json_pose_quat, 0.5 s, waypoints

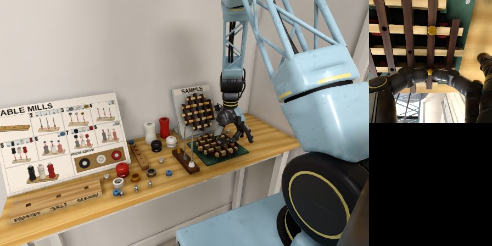R 613 -174 42, 0 -5 -100, 5 -100 5, 5, tips 0 -16 158, 30 95 176, 0 12 160, -30 100 174. Base. Camera -73 313 547, 83 -34 -44, -38 -93 -1
{"arm": {"position": [0.613, -0.174, 0.042], "rotation": [0.026, 0.999, 0.027, -0.001], "gripper": 0.005, "thumb": [0.000, -0.016, 0.158], "index": [0.030, 0.095, 0.176], "middle": [0.000, 0.012, 0.160], "ring": [-0.030, 0.100, 0.174]}, "base": [0.000, 0.000, 0.000]}

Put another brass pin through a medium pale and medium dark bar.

{"arm": {"gripper": 0.016, "thumb": [0.000, -0.023, 0.158], "index": [0.030, 0.102, 0.173], "middle": [0.000, 0.020, 0.160], "ring": [-0.030, 0.107, 0.170]}}
